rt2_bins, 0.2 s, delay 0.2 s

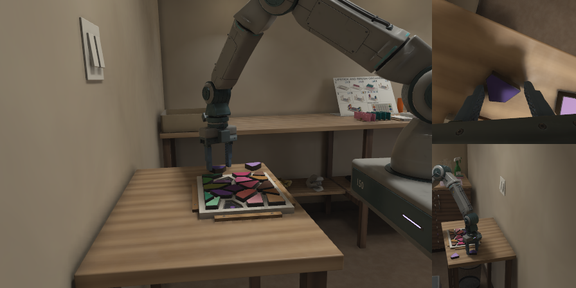R 493 -342 23, 0 1 -100, -86 -51 -1, 59. Base. Camera 494 641 288, 1 -98 -20, -100 0 -3

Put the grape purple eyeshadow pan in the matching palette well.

0 128 128 128 128 128 128 160 128 128 128
